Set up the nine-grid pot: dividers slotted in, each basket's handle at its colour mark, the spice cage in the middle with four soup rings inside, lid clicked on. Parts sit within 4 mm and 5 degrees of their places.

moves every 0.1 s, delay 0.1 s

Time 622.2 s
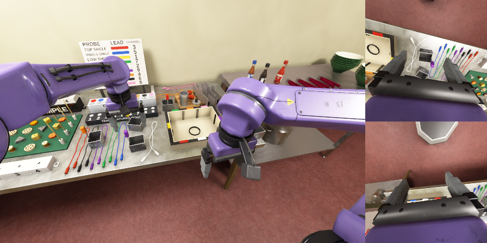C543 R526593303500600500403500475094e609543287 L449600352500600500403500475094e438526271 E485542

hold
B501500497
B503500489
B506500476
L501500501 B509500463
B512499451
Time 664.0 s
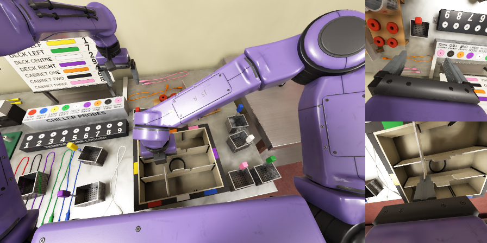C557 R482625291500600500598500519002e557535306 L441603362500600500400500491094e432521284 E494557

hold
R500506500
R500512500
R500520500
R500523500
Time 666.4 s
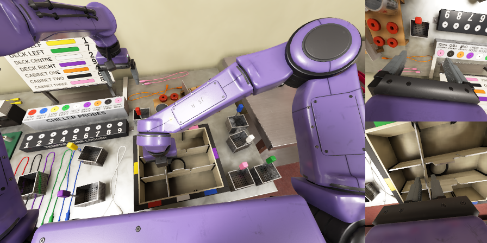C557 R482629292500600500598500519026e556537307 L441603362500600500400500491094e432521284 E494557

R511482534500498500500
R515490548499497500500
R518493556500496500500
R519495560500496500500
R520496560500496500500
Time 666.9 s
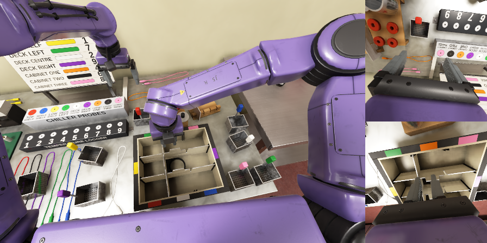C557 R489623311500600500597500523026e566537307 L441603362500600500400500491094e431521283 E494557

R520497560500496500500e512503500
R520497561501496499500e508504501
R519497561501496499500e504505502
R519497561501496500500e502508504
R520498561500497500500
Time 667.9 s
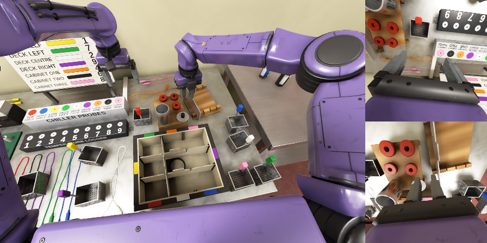C557 R506621364500600499594500534026e567545311 L441604362500600500400500491094e431521284 E494557

R511504539501497500500
R507507524
R503507510
hold
hold
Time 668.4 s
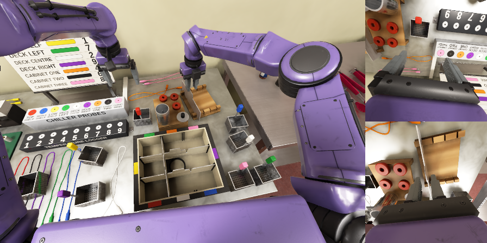C557 R510623375500600500593500536026e563550312 L441604362500600500400500491094e432521284 E494557

R499500500
hold
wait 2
R500504500
R500510500
R499521500
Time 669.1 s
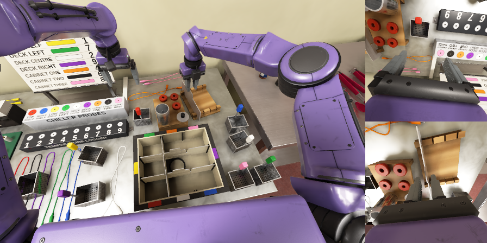C557 R509625375500600500593500536026e563551313 L441604362500600500400500491094e431521284 E494557

R499528500
R500527500
R500520500
R500511500
hold
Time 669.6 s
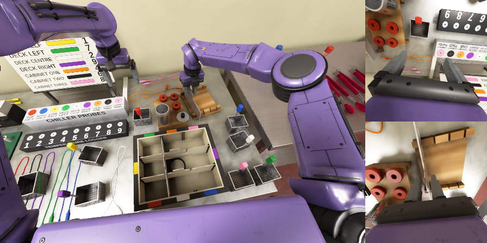C557 R509634375500600500593500536026e562556314 L441604362500600500400500491094e431521284 E494557

hold
hold
R500499500500500500474
hold
hold
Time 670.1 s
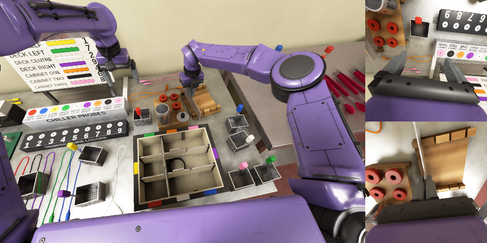C557 R509635375500600500593500536002e562556314 L441604362500600500400500491094e431521284 E494557

hold
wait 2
R500492500
R500483500
R500468500
R500457498
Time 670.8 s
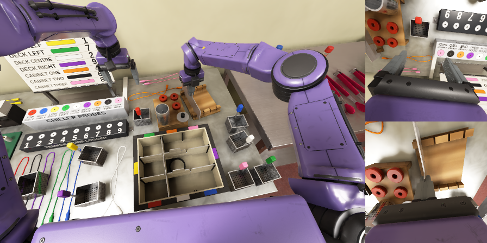C557 R509630375500600500593500536002e562554313 L441604362500600500400500491094e431521283 E494557

R500452493500501500500
R499454484
R498464467500503500500
R498473452501503500500
R498483440501504500500
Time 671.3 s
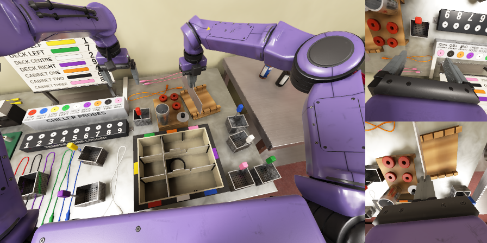C557 R509613366500600501594500534002e569542309 L441604362500600500400500491094e432521283 E494557

R498488435501504500500e531475481
R497493434501504500500e527480482
R496496434501504500500e523482483
R496498434501504501500e520486484
R497499434500505501500
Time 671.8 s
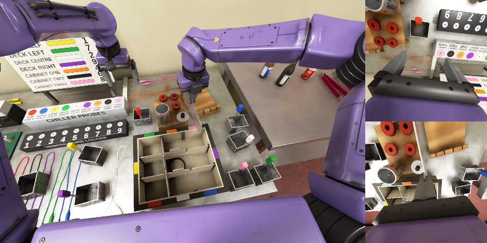C557 R507609338500600504596499528002e581533301 L441604362500600500400500491094e431521284 E494557

R497500434500505501500
R497500434501504500500
R497501434501504500500
R497500434501504500500
R497501439500504501500
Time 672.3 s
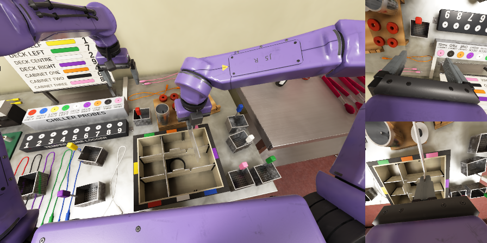C557 R506609310499600506598499522002e586528296 L441603362500600500400500491094e431521284 E494557

R497502447500503501500
R498506463500502500500
R499509479
R499508492500501500500
hold
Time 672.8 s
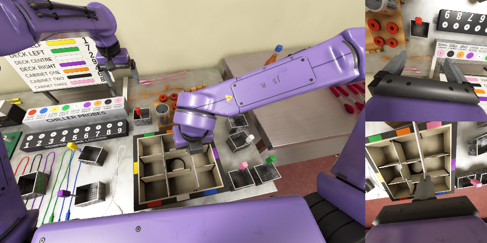C557 R505611295499600507598499519002e584527295 L441603362500600500400500491094e432521284 E494557

R500501499
hold
hold
hold
hold
R500505500
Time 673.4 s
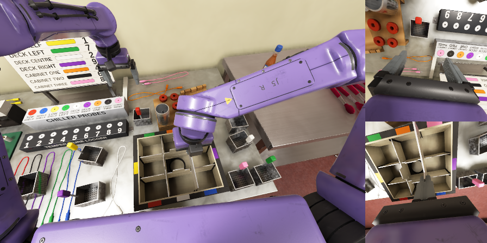C557 R505612294499600507598500518002e584527295 L441603362500600500400500491094e432521284 E494557

R500509499
R501514498
R500514498
R501514498499500500500
R500513499
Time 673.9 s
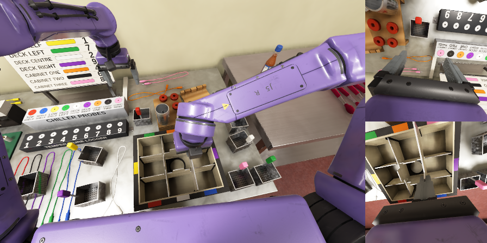C557 R505617294499600507598500518002e582529297 L441603362500600500400500491094e432521284 E494557

R500514501496500499500
R500514502494500499500
R499515502494500499500
R500514502496500499500
R500510501
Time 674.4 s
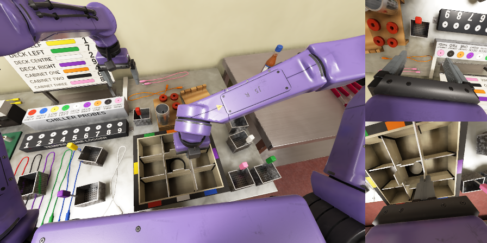C557 R505624295500600501598500518002e580532301 L441603362500600500400500491094e431521283 E494557

hold
hold
hold
R500505500
R500512500
R500520500499500500500
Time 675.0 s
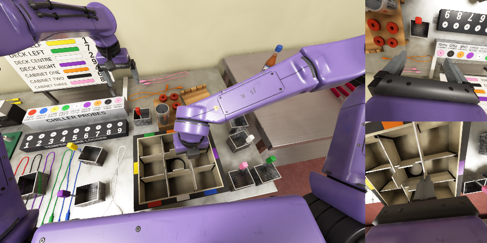C557 R505626295500600500598500518002e579534302 L441603362500600500400500491094e431521284 E494557

R500524499
R500523499
R500519499
R500511499
hold
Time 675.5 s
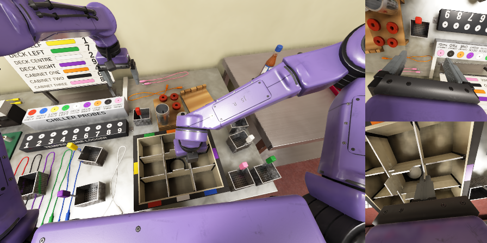C557 R505635295500600500598500518002e576538305 L441603362500600500400500491094e432521283 E494557

hold
hold
R500501500500500500524
hold
hold
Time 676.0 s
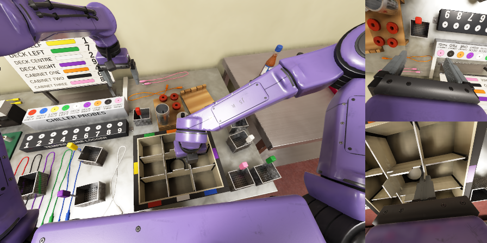C557 R505636295500600500598500518023e576538305 L441603362500600500400500491094e431521284 E494557

hold
hold
hold
hold
R500492499498500500520
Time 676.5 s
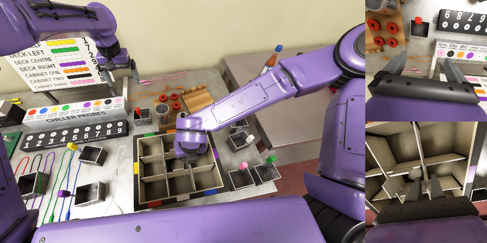C557 R505636295500600500598500518026e576538305 L441603362500600500400500491094e431521284 E494557

R502483499495499499500
R506472499491499498500
R514466499488499497500
R530467500485499497500
R547472501483499496500
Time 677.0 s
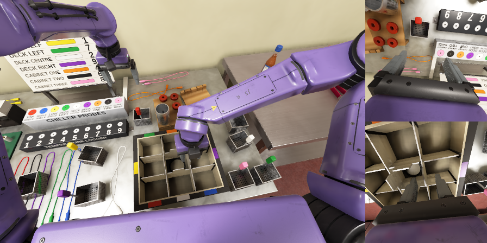C557 R508626295503599489598500519046e584536302 L441603362500600500400500491094e432521284 E494557

R559480498482498496500
R564484493481498495500
R565486486481498495500
R563486481480498495500
R559486476481499495500
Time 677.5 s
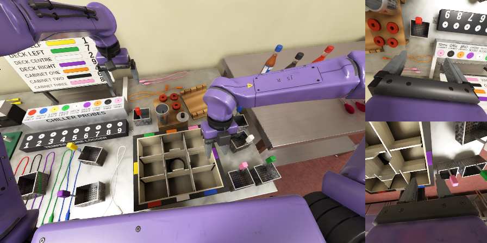C557 R533618292508593463598500521046e606539289 L441603362500600500400500491094e431521284 E494557

R553488474483499496500
R540493478487499496500
R525499484492498497500
R512502492
hold
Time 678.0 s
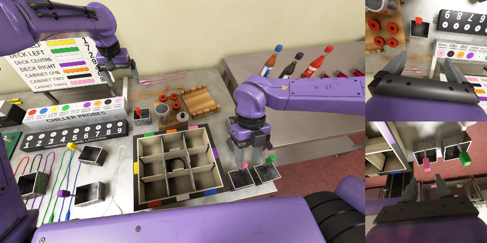C557 R551614283512583446597501523046e616543279 L441603362500600500400500491094e431521284 E494557

R501501499499500499500
hold
hold
hold
hold
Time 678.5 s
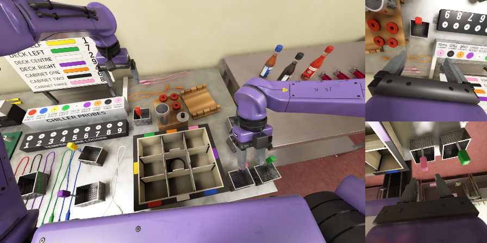C557 R551615283513582445597500523046e616543279 L441603362500600500400500491094e431521284 E494557

R500504500
R501511500
R501521500
R500528501
R500527500
R500521500
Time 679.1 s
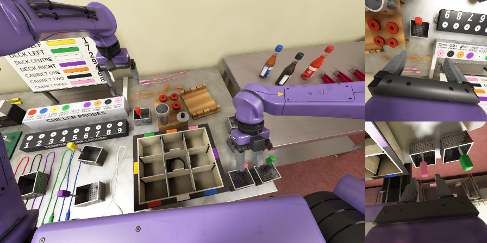C557 R552622283513582445597500523046e615546282 L441603362500600500400500491094e431521284 E494557

R500512500
hold
hold
hold
R500500500501500500460
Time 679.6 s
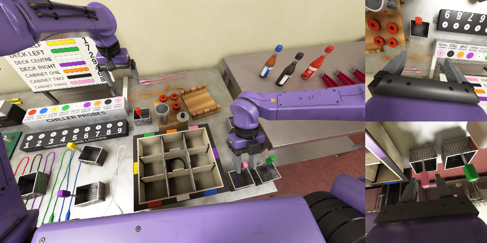C557 R552626283513582445597500523046e615547283 L441603362500600500400500491094e431521284 E494557

R500500500500500500460
R500500500500500500475
hold
hold
hold
R500492500
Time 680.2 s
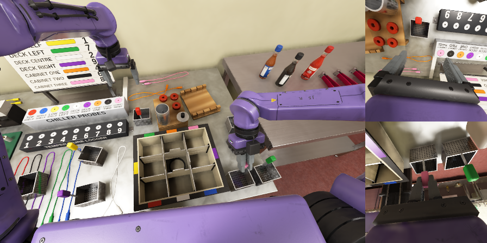C557 R552626283513582445597500523016e615547283 L441603362500600500400500491094e431521284 E494557

R500483500
R500467500
R499454500
R497445502
R493446505
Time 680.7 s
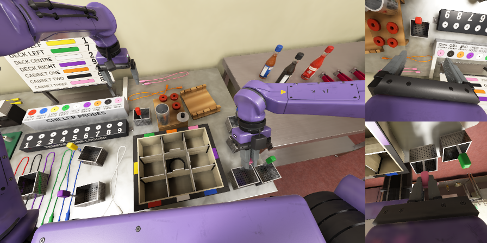C557 R551612283513583445597500523016e616543278 L441603362500600500400500491094e431521284 E494557

R484459514
R474475523499501500500
R464489533
R458496540500502500500
R454500543500502500500
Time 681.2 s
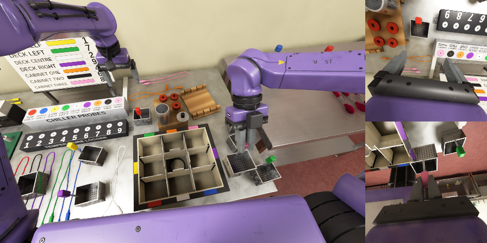C557 R540601294513582445597500522016e605534286 L441603362500600500400500491094e431521284 E494557

R453501544
R453501544500502501500
R454501544501502501500
R455501542
R459502538501502500500
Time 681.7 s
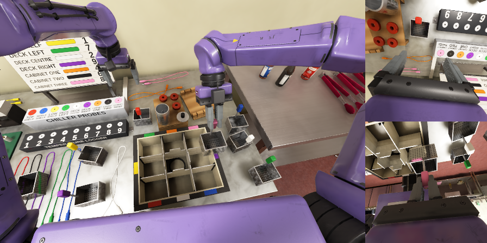C557 R521601313511582444598500520016e583533300 L441603362500600500400500491094e432521284 E494557

R469504529
R480506519
R491506509
hold
hold
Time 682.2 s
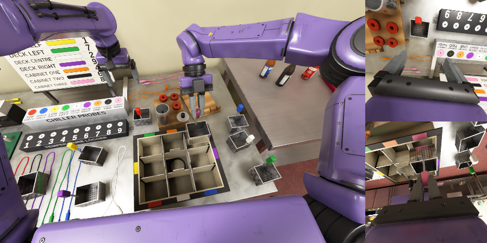C557 R512603321511582444598500519016e572535305 L441603362500600500400500491094e432521284 E494557

hold
hold
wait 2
R500506500
R499514500
R499525500
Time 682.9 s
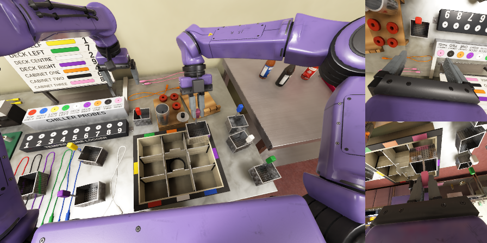C557 R512604321511582444598500518016e572536306 L441603362500600500400500491094e431521284 E494557

R500533500
R500541500
R500545500
R500540500
R500530500
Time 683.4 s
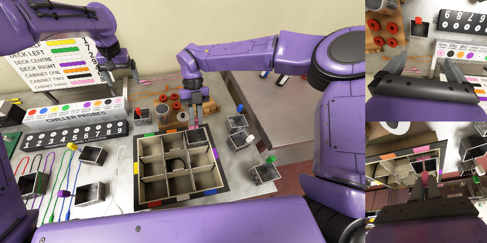C557 R512619321511582444598500519016e571545310 L441603362500600500400500491094e431521284 E494557

R500516500
hold
hold
hold
hold
